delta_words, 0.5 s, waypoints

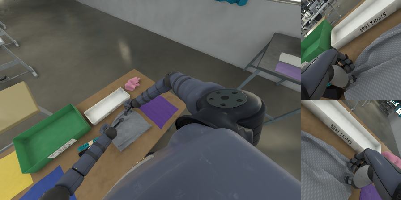R -190 785 430, -2 100 1, -80 -3 60, 23, tips 15 29 124, 21 67 126, 4 66 126, -13 67 122, -27 69 110. L -313 786 244, -2 100 2, 81 3 -58, 15, tips 15 -33 123, 21 -61 125, 4 -64 125, -13 -59 121, -28 -61 110. Base. Head -40 56. Camera 800, 0 83 56, 100 0 0

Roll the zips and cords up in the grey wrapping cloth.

R right 1 near 1 tipaway 0 close 23t502519494i500488497m500493498r500493500l500493500 L right 0 tipaway 0 close 15t501487496i500506498m500504499r500501500l500501500 B500500500
